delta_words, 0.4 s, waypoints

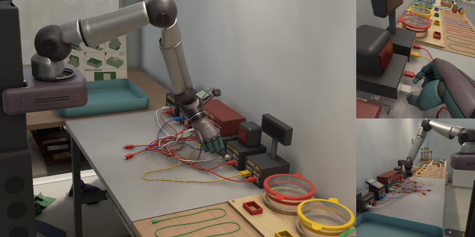R 176 749 1641, 41 90 13, 29 1 -96, 14, tips 15 27 125, 15 68 125, 7 44 72, -10 41 64, -22 39 58. Base. Camera 799, 1 36 93, 100 -4 0

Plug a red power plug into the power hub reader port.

R left 60 up 52 near 20 tipnear 1 ccw 17 close 1t501502500i500500500m499500502r500499502l500500500 B500500500
